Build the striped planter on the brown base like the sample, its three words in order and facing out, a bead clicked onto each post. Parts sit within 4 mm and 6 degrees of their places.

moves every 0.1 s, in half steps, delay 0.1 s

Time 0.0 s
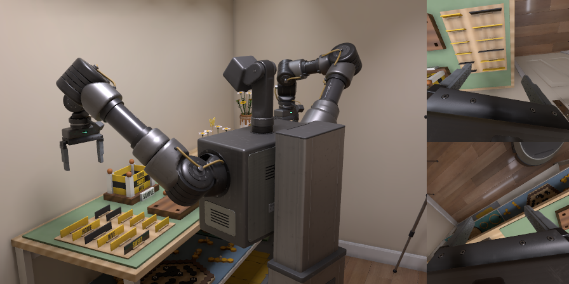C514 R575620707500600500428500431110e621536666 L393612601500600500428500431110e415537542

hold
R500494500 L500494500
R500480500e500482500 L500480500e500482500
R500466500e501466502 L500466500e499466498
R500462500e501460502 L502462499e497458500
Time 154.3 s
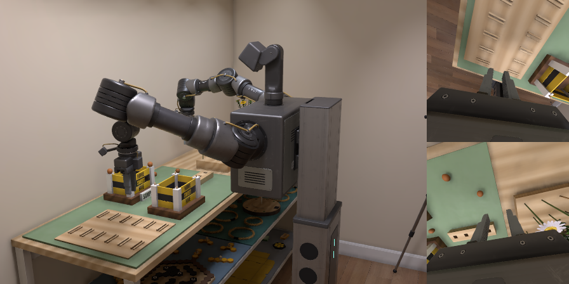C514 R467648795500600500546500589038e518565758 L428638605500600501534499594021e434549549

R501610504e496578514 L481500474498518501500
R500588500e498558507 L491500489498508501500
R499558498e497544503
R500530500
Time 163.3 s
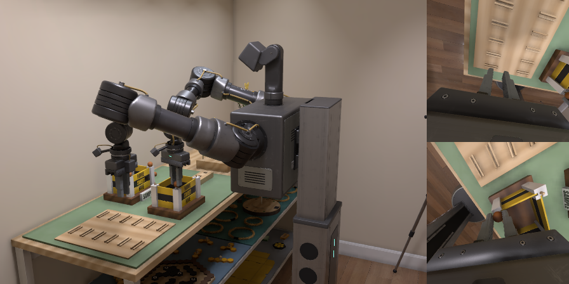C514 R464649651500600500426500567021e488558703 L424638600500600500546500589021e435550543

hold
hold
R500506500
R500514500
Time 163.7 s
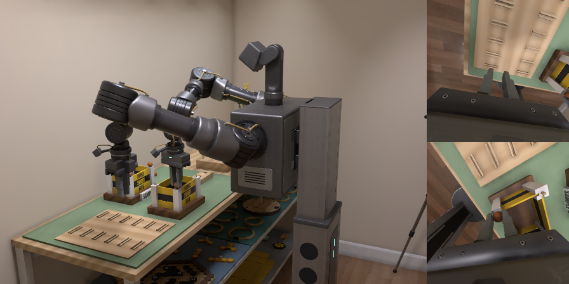C514 R464649651500600500426500567021e488558703 L424638600500600500546500589021e435550543

R500518500
R500518500
R500518500
hold
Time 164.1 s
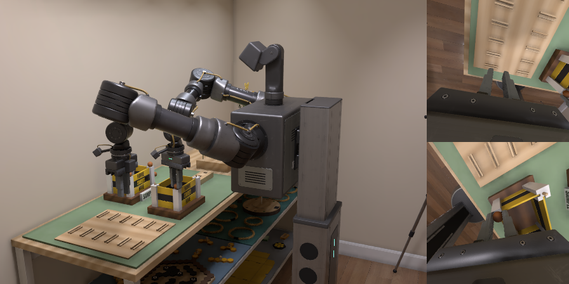C514 R464650651500600500426500567021e487559703 L424638600500600500546500589021e435550543

hold
hold
R501508502
R500504500500500500510
R500504500
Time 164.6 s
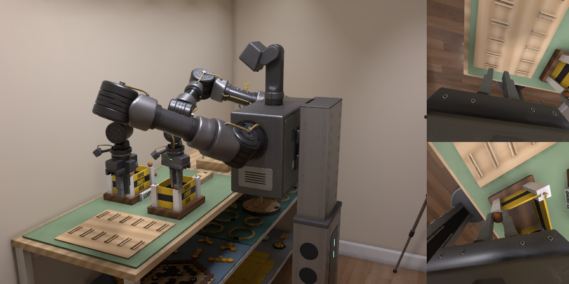C514 R464651651500600500426500567021e487560703 L424638600500600500546500589021e435550543

hold
hold
hold
hold
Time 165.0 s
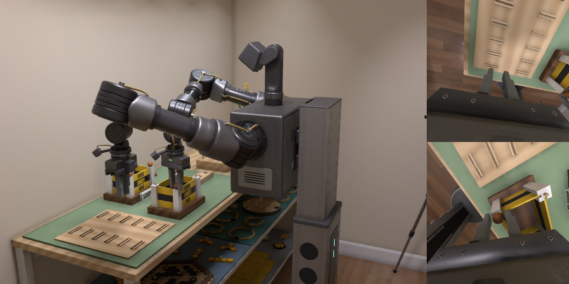C514 R464651651500600500426500567031e487560703 L424638600500600500546500589021e435550543

hold
R500478500
R500458503500500500505
R495448512498500501500
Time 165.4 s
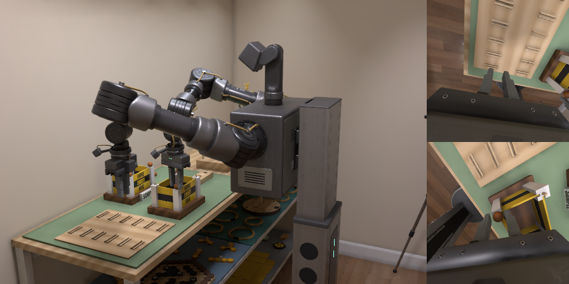C514 R463647651500600500426500567031e488557703 L424638600500600500546500589021e435550543

R488454523
R478470542495500504500
R470490557494500505500
R460500579492500507500
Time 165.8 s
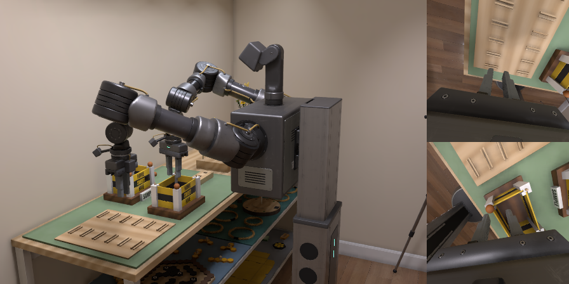C514 R459640659497600497426500567036e492553711 L424638600500600500546500589021e435550543

R452500594491500508500e527504580
R447500607489500509500e532506586
R444498612488500510500e535512586
R442500613488500510500e535516581
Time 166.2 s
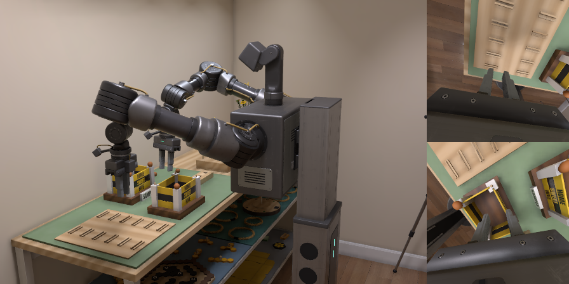C514 R450640677492599491426500567036e496554724 L424638600500600500546500589021e435550543

R439500616489500512500
R441500615489500512500
R442500613488500510500
R442498613488500510500
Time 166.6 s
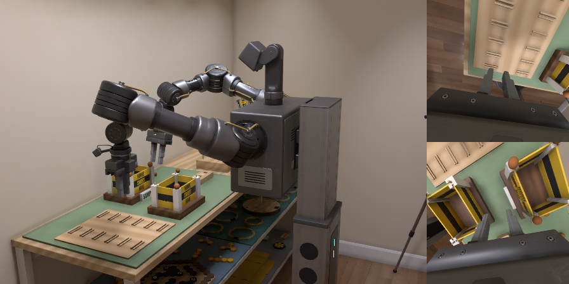C514 R436640705484597481426501567036e504559741 L424638600500600500546500589021e435550543

R442500613489500512500
R442510611489500512500
R445524608489502512500
R451556593491502511500
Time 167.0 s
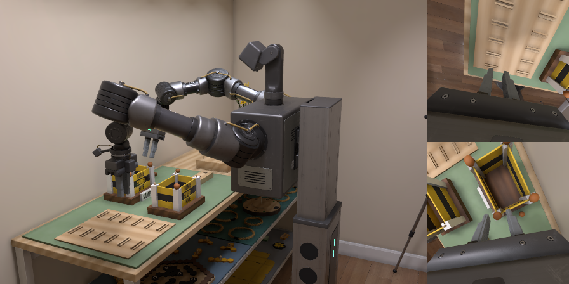C514 R424642728476593473426500567036e504566745 L424638600500600500546500589021e435550543

R459586578494500508500
R469604556495500504500
R477604538495500504500
R487588519
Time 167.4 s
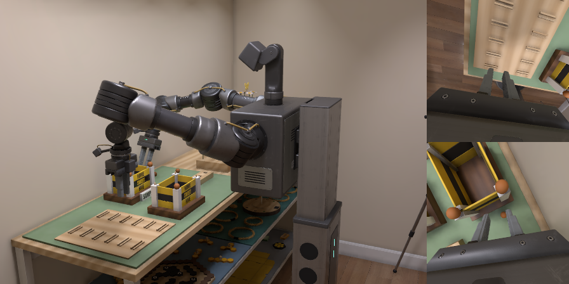C514 R418659740473591469426501567036e499579742 L424638601500600500546500589021e435550543

R494564508
R497532500
hold
hold
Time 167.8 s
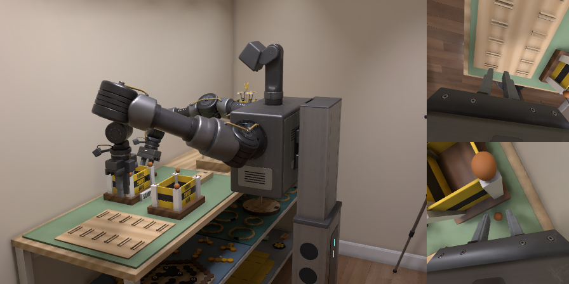C514 R416670742472591468426500567036e496590739 L424638600500600500546500589021e435550543

R502500499
hold
hold
R502512496
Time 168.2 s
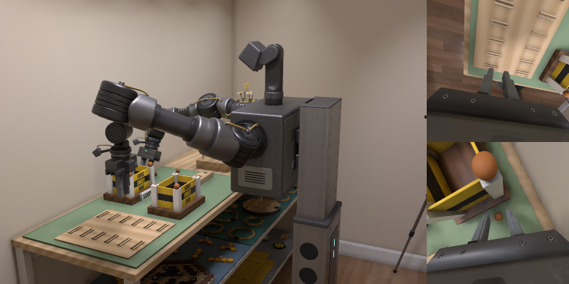C514 R417670742472591468426500567036e496590739 L424638600500600500546500589021e435550543

R503524495
R503534495
R500532500
R500524500
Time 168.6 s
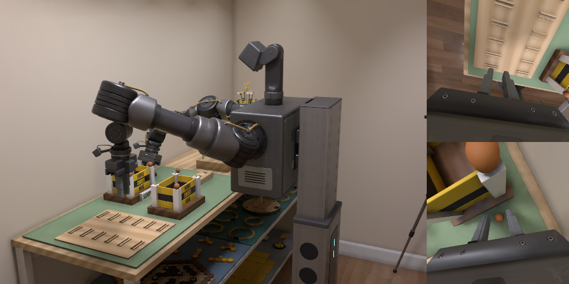C514 R417675741472591468426500567036e496593739 L424638600500600500546500589021e435550543

R500516500
hold
hold
hold
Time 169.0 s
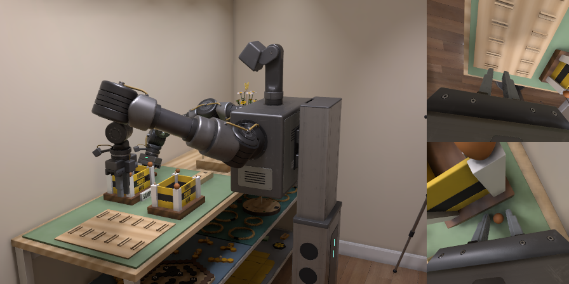C514 R417678742472591468426500567036e496596738 L424638600500600500546500589021e435550543

R500500500500500500464
hold
hold
hold
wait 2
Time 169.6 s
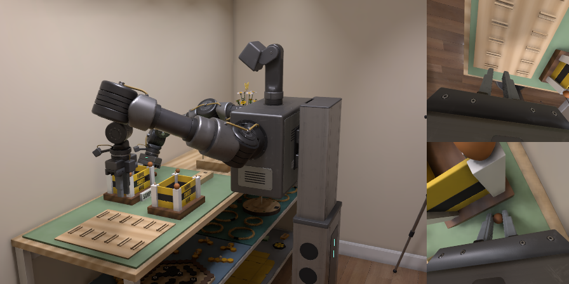C514 R417678742472591468426500567021e496596738 L424638600500600500546500589021e435550543

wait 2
R502476499
R502450499
R502416496
R505396488
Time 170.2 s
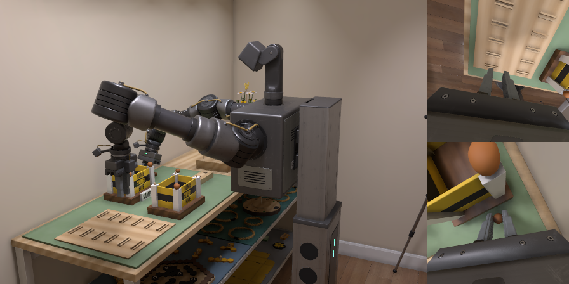C514 R417669741472591469426500567021e497588741 L424638600500600500546500589021e435550543

R509384471500500500500
R516388452
R522400425
R528420407
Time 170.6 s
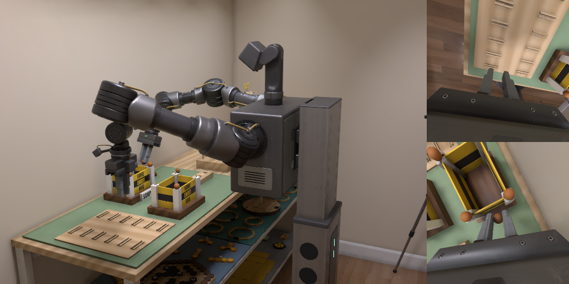C514 R420646731471591469426499567021e503571746 L424638600500600500546500589021e435550543

R534454389
R537482375
R539498371
R540500365
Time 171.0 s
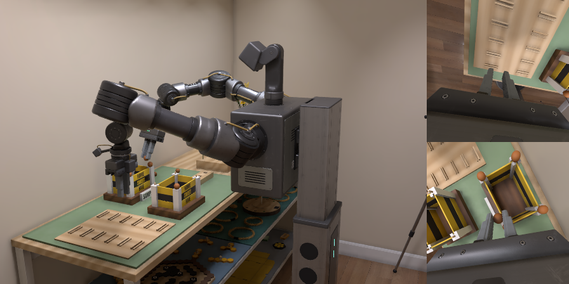C514 R427640707471591469426499567021e506566747 L424638600500600500546500589021e435550543

R541502364
R539502368
R537502375
R534506386
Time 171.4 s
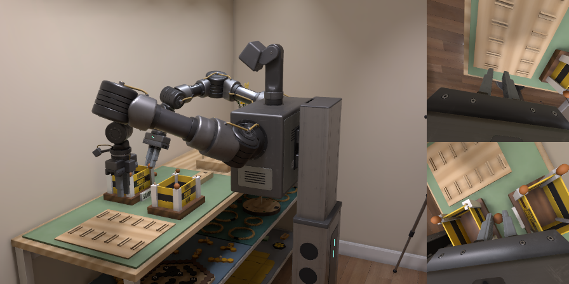C514 R435640679472591469426500567021e501565741 L424638600500600500546500589021e435550543

R528510407
R522512428
R515512450
R509508471
